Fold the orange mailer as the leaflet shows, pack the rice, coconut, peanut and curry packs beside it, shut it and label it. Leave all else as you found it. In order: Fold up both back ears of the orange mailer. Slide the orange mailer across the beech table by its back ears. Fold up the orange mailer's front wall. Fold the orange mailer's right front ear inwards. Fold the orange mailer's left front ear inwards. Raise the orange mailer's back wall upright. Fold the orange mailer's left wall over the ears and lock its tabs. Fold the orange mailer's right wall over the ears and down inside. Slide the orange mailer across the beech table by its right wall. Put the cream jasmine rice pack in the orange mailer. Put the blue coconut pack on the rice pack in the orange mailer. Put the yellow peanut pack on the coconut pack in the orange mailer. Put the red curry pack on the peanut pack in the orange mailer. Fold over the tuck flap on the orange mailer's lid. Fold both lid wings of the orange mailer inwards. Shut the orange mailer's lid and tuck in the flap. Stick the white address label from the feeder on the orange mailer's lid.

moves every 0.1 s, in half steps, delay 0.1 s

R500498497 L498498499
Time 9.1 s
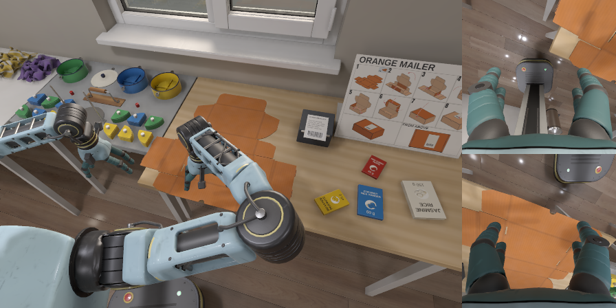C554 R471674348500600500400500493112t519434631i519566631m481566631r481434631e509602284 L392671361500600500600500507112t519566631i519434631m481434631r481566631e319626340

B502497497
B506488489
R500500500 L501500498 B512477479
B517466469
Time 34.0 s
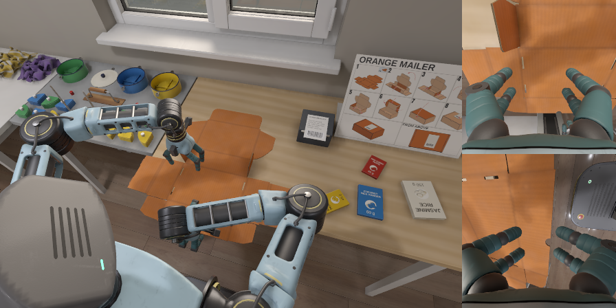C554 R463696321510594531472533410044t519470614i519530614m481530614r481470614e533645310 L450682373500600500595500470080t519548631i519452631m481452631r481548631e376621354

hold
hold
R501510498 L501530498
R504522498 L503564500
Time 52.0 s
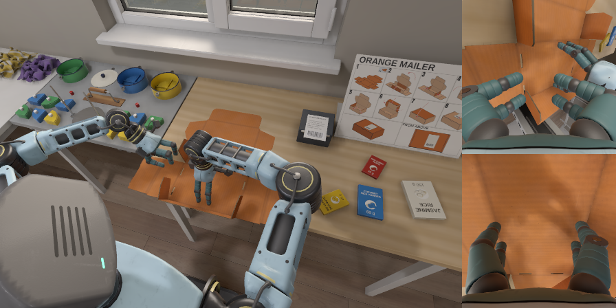C554 R466700360500600500471500404112t519434631i519565632m481565632r481434632e526629315 L437685378552584484580445477035t519525610i519474611m481474610r481526611e346631343

R483522503 L525514568515482543500t500496499i500503498m500503498r500497498
R497526498 L524518565515478541500i500503499m500502499r500497499
R501526498 L523522564515476541500t500497499i500503498m500503498r500497498e586474535
R502520497i500501500 L523522564515476541500t500499500i500501500m500501500r500499500
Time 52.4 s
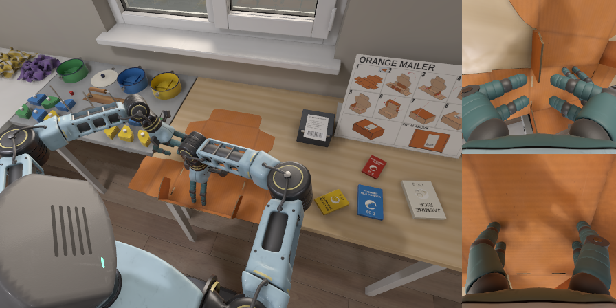C554 R464703360500600500471500404112t519434631i519566631m481566631r481434631e524631316 L441689390531595495593468483027t519521609i519478609m481478609r481522609e360627350

L521522563516476539500i500501500
Rr500501500 L521522563515476538500
L519522556512478534500
L515516541511484525500
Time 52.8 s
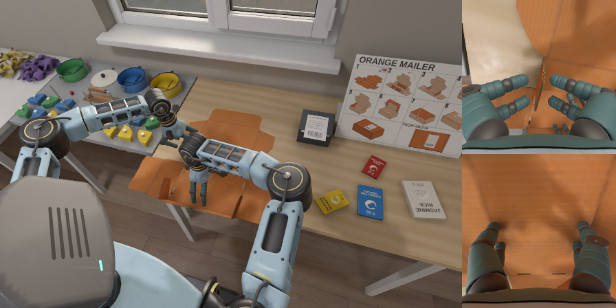C554 R464703360500600500471500404112t519433631i519566631m481566631r481433631e524631316 L443692399512599504599488493025t519521609i519479609m481479609r481521609e372625354

Rr500501500 L510510524508490516500
L505504511
Rt500501501
Rm500499500
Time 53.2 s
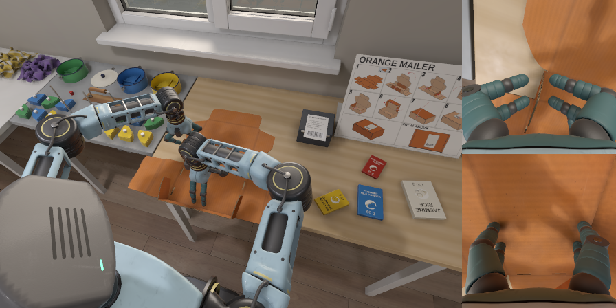C554 R464703360500600500471500404112t519434631i519566631m481567631r481434631e524631316 L444694404503600508600497499025t519521609i519479609m481479609r481521609e382625355

hold
Ri500499500
hold
Rm500499501 L503510500
L506528499
Rt500502500r500502501 L507540498t500495500i500505500m500505500r500495500
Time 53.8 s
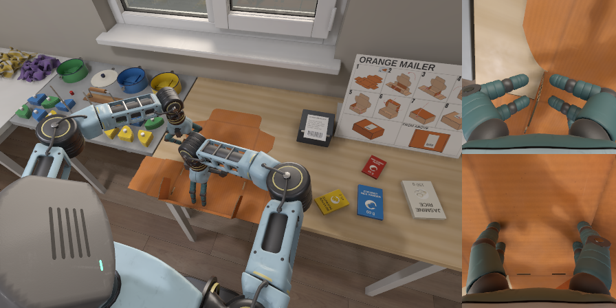C554 R464703360500600500471500404112t519433631i519566631m481567631r481433631e524631316 L445695404503600508600497499025t519521609i519479609m481479609r481521609e383625355

Rm500498501 L504536495
L502526494t500498500i500502500m500503500r500497500
L500516493t500497498i500505497m500505497r500495497
L499510494t500499500i500501500m500501500r500499500
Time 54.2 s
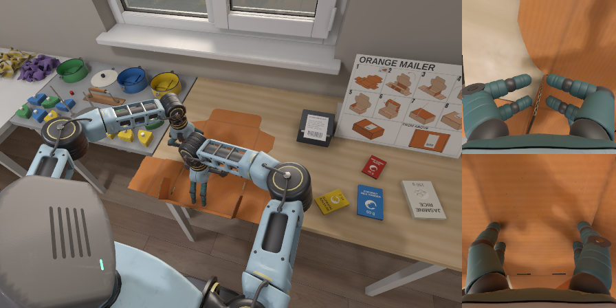C554 R464703360500600500471500404112t519434631i519566631m481567631r481434631e524631316 L445700403503600508600497499018t519517609i519483609m481483609r481517609e383628355

Rt500502501i500499501r500502501 Lt500497499i500505498m500504498r500495498
L500502497t500500501i500499501m500500501r500500501
Lt500501501i500499501m500499501r500501501
Rm500497501 Lt500496501i500503502m500503502r500496502
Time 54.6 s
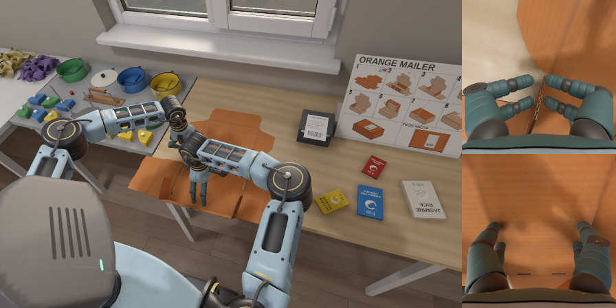C554 R464703360500600500471500404112t519434631i519567631m481567631r481434631e524631316 L445701403503600508600497499013t519515608i519486608m481485608r481514608e383628355

Ri500498501 Li500504501m500504501r500496501
Lt500495500
Rt500502502r500502502 Lt500495500i500505500m500505500r500495500
Lt500495500i500505500m500505500r500495500
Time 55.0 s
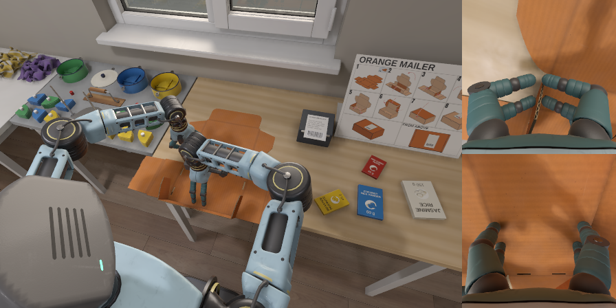C554 R464703360500600500471500404112t519434631i519566631m481566631r481433631e524631316 L445701403503600508600497499005t519510609i519489609m481489609r481511609e383628355

Lt500495500i500505500m500505500r500495500
Lt500496500i500505500m500503500r500495500
Rr500503501 Lt500498498i500504497m500504497r500496497
L498494493506500499500t500497496i500505495m500506494r500494494
Rt500503500r500503500 L494482478514500498500t500500498i500501497m500502497r500499497
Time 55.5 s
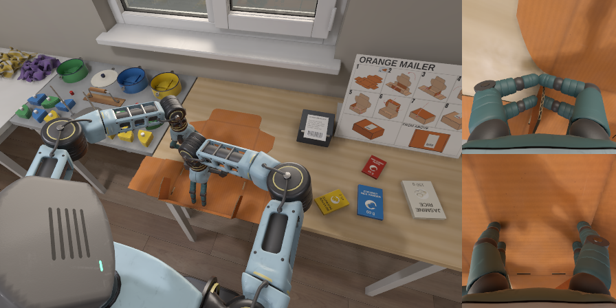C554 R464703360500600501471501404112t519434632i519566631m481566631r481434632e524631316 L445701402503600508600497499000t519506610i519493610m481491610r481507610e383628355

L490468466522500494500i500500499m500502498r500499498
Rm500497502 L487460456529500491500
L487460451533500489500t500498498i500504497m500505496r500495496
Rm500496502 L486464445535500489500t500493494i500510491m500512490r500488490e438460480
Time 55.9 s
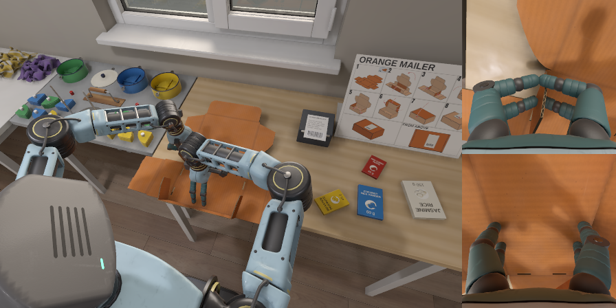C554 R464703361500600500472500404112t519435631i519567631m481567631r481435631e524631316 L444696398506597522600494499000t519507608i519493608m481492609r481508609e372622353

Ri500497501m500495502 L485472442537500490500t500489490i500516485m500517484r500482483e445470480
Ri500496501r500501500 L486478438537502490500
Rt500501500m500494502 L486486435535502489500t500491493i500514488
Rt500499500i500495502m500493502r500499500 L487494433534502490500
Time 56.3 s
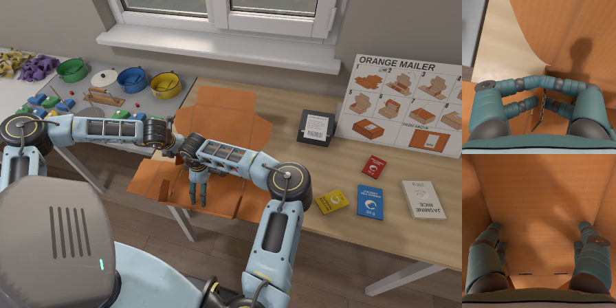C554 R463703360500600501473501404112t518436632i519568630m481569630r481437632e524631316 L441692390512589544599488496000t519505605i519495606m481493609r481507610e362618350

Ri500494503m500492503r500497500 L487502433533500489500m500516483
Rm500491503r500495499 L488512435531500491500r500483481
Rt501496499i500493503r500494499 L490518449523500492500
Rm500491503 L495518469
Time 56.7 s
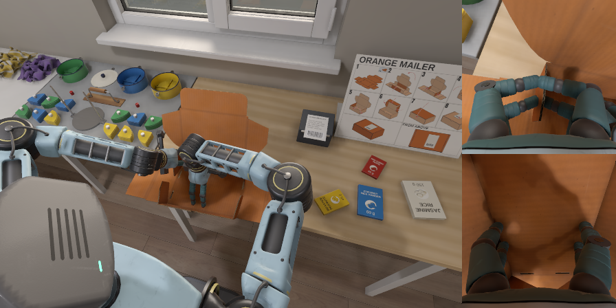C554 R463703360500600501474501404112t518437632i519568631m481568630r481438633e524631316 L438691380518576562598482493000t519504604i519495606m481494609r481507611e358621349

Rt501495499r500493498 L499516487t500492496
Rt501495498i500493502m500492503r500492497
Rt501495498m500492503 L501512496496500502500
Rt501494497r500491496
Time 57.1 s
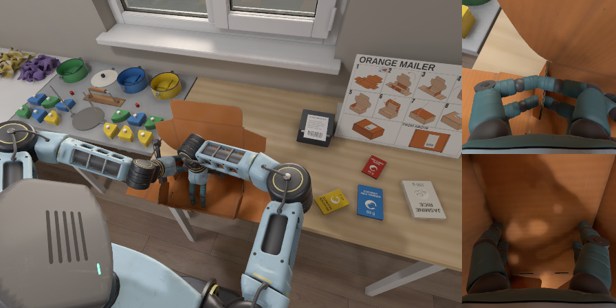C554 R463703359500600501474501404112t518436632i519566631m481566631r481437633e524631316 L438692378520573566598481492000t519504603i519495605m481494609r481507611e358622349

Rr500491496
Rr500490496
R508516506498504499500t501502499i500490501m500490501r500499498
R512498497498500499500t501511499i500486500m500487500r500508498 L499512494499502502500
